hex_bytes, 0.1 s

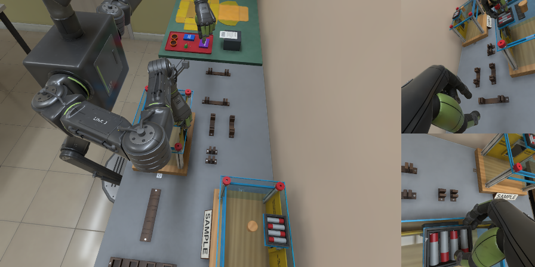R -69 664 508, -22 96 18, 72 29 -63, 45, tips 15 17 124, 24 77 125, 6 77 125, -10 40 66, -21 39 59. L 22 579 904, 3 100 -8, -33 9 94, 13, tips 16 -27 124, 15 -66 125, 6 -43 74, -10 -40 66, -22 -39 59. Base. Camera 892, 2 83 55, 100 -3 0

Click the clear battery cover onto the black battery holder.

80482380280D80A80154D8007A68007F4872801802873801800800800800800800800800800800800800A9D80089A800800766800800800800800800800800800800800800800
